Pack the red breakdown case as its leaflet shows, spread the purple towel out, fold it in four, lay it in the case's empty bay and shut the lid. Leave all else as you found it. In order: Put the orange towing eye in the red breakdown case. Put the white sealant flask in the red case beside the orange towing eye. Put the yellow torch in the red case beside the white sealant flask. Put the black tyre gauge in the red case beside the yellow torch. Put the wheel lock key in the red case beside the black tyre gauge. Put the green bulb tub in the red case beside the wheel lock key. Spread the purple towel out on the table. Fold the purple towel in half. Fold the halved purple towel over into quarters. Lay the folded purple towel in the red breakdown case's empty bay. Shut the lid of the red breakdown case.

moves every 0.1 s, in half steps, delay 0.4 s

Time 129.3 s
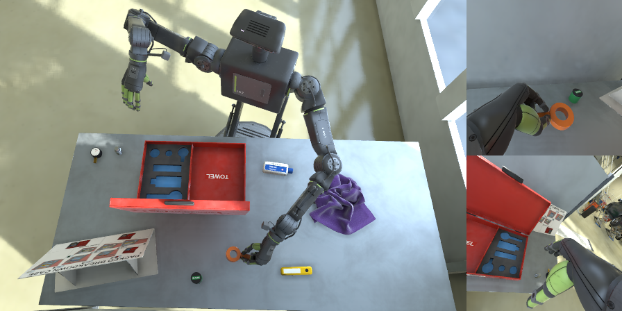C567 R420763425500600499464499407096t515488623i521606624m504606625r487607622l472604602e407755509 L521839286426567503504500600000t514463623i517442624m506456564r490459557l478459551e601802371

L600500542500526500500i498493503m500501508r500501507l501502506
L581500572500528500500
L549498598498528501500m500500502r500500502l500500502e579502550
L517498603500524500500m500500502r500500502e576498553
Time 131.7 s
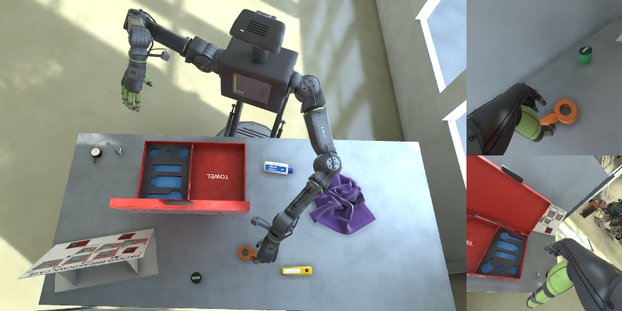C567 R420763424500600499464499407096t515488623i521606624m504606625r487607622l472604602e407755509 L531849290477597506523500597027t515482625i515424626m506457574r490459566l479461559e599798369

L501502502t500498500i500502500
L498516501
L499534498
L500542500498500501500
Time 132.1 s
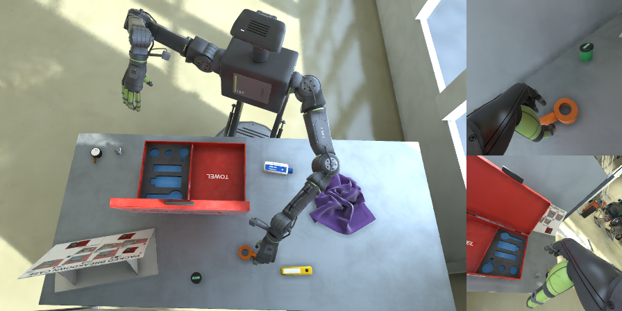C567 R420763425500600499464499407096t515488623i521606624m504606625r487607622l472604602e407755509 L531851290478597505523500597027t515482625i515424626m506457574r490459566l479461559e597798369

L501536502t500494500i500507500
L502522501t500488500i500513500
Lt500488500
Lt500494499i500507498
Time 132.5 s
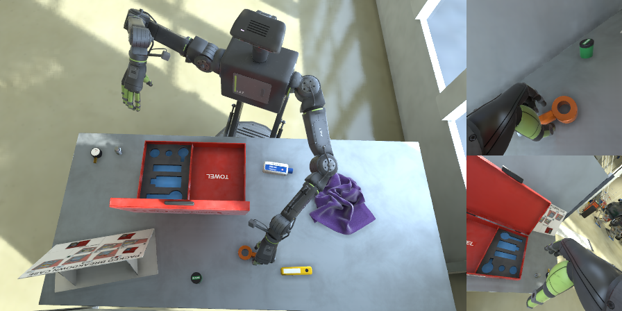C567 R420763424500600499464499407096t515488623i521606624m504606625r487607622l472604602e407755509 L530856290478597506523500597024t515481625i515426626m506457574r490459566l479461559e596800369

Lt501485495i502516494m500500498r500500498l500500498
Lt502480493i504521492m500500497r500500497
L501494502t502475491i504524491m500500497l501500497
L501476502t503469487i505531486m500500497r500500497
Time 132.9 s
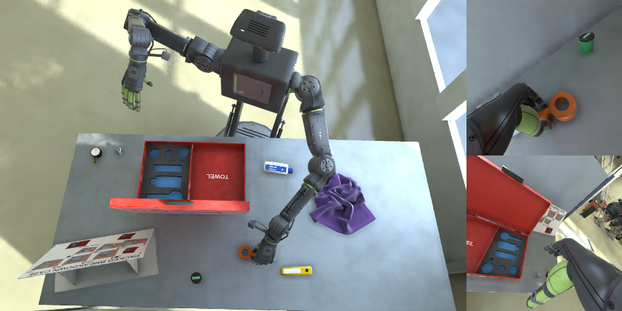C567 R420763424500600499464499407096t515488623i521606624m504606625r487607622l472604602e407755509 L530860290478597505523500597009t515471625i515436626m506457574r490459566l479461559e595803370

L502454501m500500497r500500497l501499498e508476491
L506424498t504470488i506529487m500500497l501500498e516462491
L516408499500504500500t504473490i504526489m500500497r500500497l500500498
L547414497500514500500t505476491i503523490m500500497l500500498
L583436493500524500500t504479493i504519493m500500497r500499497l500500498
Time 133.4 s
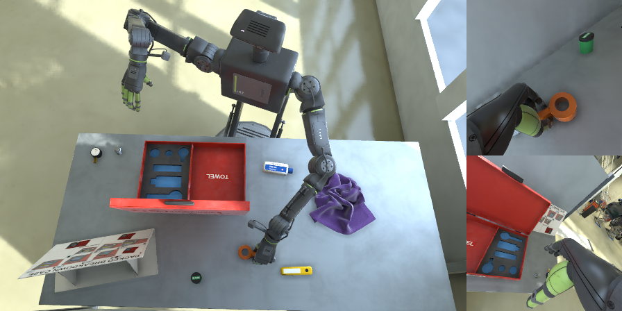C567 R420763424500600499464499407096t515488623i521606624m504606625r487607622l472604602e407755509 L530859290478597505523500597007t515469624i515439625m507457571r490459562l479461557e595802369

L608464494500532500500t503483494i503517494m500500497l500499498
L614484505500538500500t503484495i502515495r500499498l500499498
L597496541500546500500t503486496i501514495m500499498
L569496580500552500500r499499499l500499499
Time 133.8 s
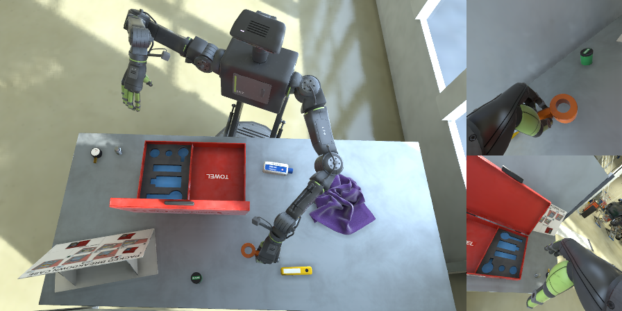C567 R420763425500600499464499407096t515488623i521606624m504606625r487607622l472604602e407755509 L534843289478597506527501596007t514469624i515439625m507456567r490460559l479460554e601795368

L534494609500548500500m500499499e578500546
L505494619500542500500t503485495r500499499e570496546
L488496624502540499500t503484495r500499499e561494547
L482498624502538499500t503483495i502515495e552492541
